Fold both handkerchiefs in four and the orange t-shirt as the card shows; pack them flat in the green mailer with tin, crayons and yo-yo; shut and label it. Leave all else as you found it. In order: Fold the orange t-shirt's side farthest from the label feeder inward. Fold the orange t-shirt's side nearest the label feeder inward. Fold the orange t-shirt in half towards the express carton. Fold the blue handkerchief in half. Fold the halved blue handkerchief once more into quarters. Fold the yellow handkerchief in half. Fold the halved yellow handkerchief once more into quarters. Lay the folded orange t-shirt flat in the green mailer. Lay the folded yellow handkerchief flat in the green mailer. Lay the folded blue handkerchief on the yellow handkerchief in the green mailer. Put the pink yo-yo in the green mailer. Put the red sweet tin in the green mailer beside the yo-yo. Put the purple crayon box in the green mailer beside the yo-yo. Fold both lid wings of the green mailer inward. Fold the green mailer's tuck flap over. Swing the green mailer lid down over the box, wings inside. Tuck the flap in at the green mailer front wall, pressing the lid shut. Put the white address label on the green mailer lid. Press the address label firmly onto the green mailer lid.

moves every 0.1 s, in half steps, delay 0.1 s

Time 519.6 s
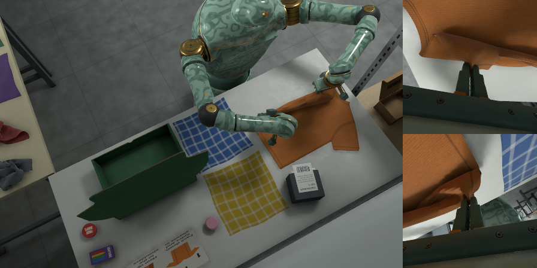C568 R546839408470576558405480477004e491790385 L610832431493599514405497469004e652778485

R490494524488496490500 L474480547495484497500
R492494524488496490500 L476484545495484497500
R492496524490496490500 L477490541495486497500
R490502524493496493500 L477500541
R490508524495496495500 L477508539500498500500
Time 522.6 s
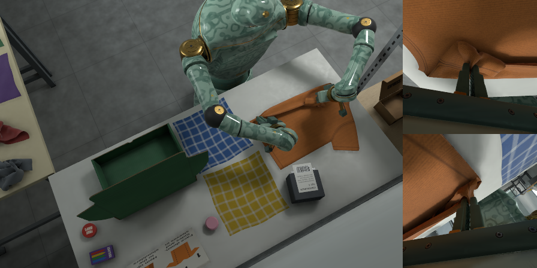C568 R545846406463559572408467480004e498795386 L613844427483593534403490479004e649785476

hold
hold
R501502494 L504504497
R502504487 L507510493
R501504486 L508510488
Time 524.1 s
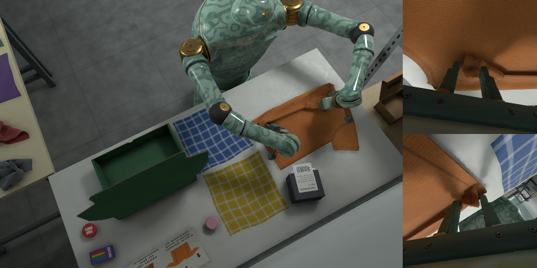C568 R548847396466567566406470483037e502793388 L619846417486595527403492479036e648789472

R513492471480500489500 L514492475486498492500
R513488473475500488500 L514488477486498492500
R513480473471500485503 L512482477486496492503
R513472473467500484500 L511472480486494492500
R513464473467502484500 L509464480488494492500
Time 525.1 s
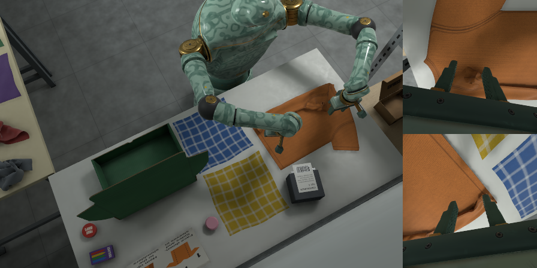C568 R556832381490597521401490495046e492778388 L625832405498600503404499472046e647782473

R501488496493500497500 L502488498
R500498500
hold
hold
hold
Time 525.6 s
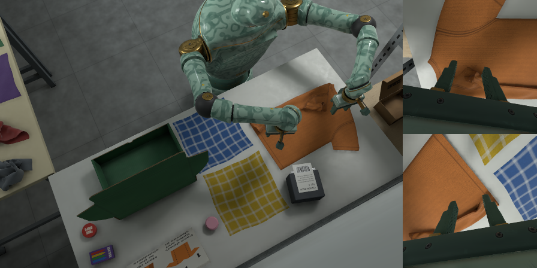C568 R557828379494599512400494497046e490775388 L626828403500600500404500471046e647780474

hold
hold
R498498502
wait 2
L492504522500504498497
L483508542500510498500
L481506550500514500500
L480506548500514502500
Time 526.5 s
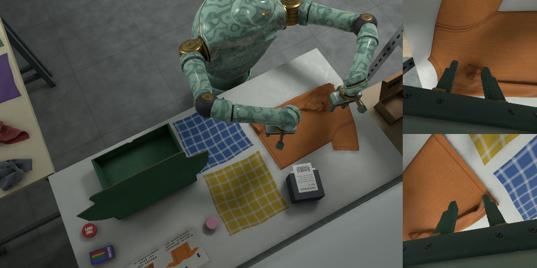C568 R557828379494599513400494497046e490775388 L624829408501600499403501475043e649780477

L480508548502514502500
L482510548502514502496
L482508548500514500500
L480508548500514500500
L480508548500514500500
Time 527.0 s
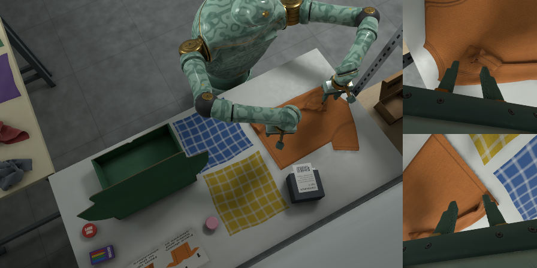C568 R557827379494599513400494497046e490775388 L619831421500600499401500488039e653782486

L482508548502514502496
L482508548502512502500
L482508546500512500500
L489504528500508500500
hold
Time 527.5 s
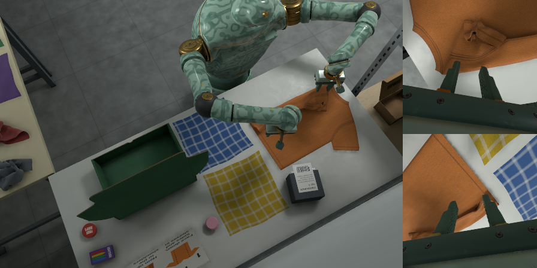C568 R557827379494599513400494497046e490775388 L614834434500600499400500501035e656783494

hold
hold
hold
L496520499
L493542495
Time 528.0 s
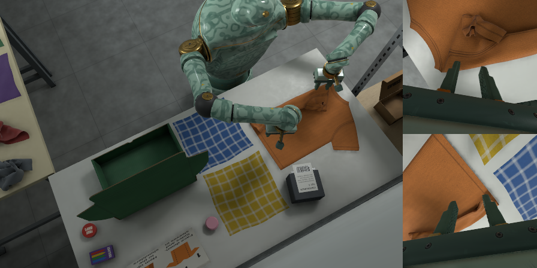C568 R557827379494599513400494497046e490775388 L614834435500600500400500502035e657783494

L495546493
L496540491
L494532489
L493524485
L496516480
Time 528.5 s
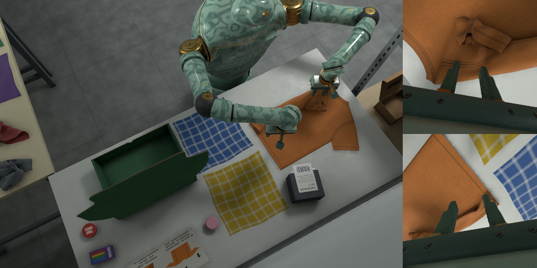C568 R557827379494599513400494497046e490775388 L613845432500600500400500502035e657789491

L498512478
L499508472
L498506466
L500504465
L500502465
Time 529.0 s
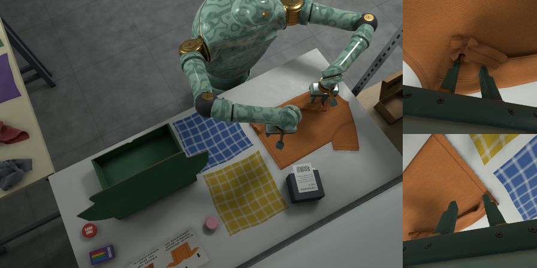C568 R557827379494599513400494497046e490775388 L612849425500600500400500502035e655791485

L500502467
L500502469
L500502469
L500500469
L500500469
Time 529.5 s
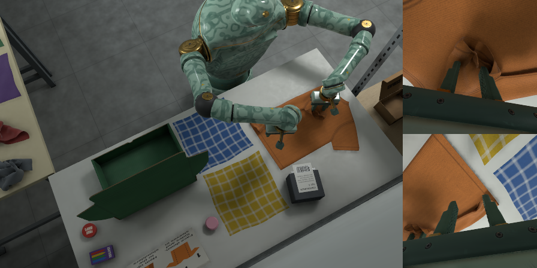C568 R557827379494599513400494497046e490775388 L612850416500600500400500502035e651792478

L500500469
L500500469
L500498469
L500498469
L500498469
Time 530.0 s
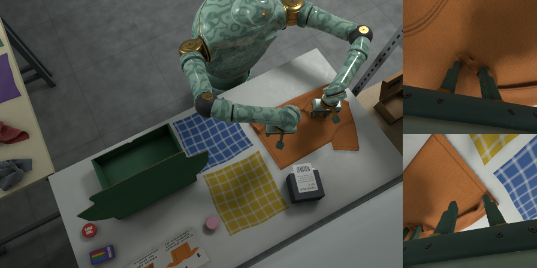C568 R557827379494599513400494497046e490775388 L612850407500600500400500502035e648793471

L500498467
L500498467
L501498471
L504496475500498498500
L509488480500488498500
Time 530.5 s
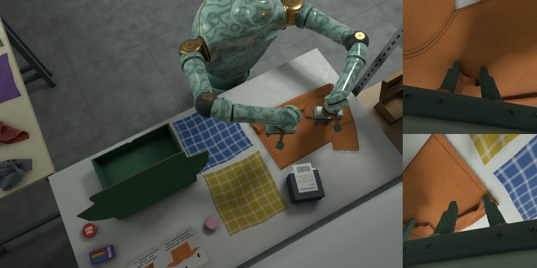C568 R557827379494599513400494497046e490775388 L613850398500600500400500502035e643793465

L511478484498478500500
L514460487498474500500
L514446489500472500500
L515434493500472500500
L518432497500476500500
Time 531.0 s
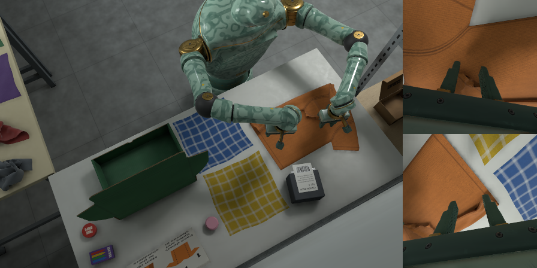C568 R557827379494599513400494497046e490775388 L616842393500600500401500483035e640788463

L512454500500486500500
L504484501500494500500
hold
hold
R503498495498514498500 L504500497500514498500
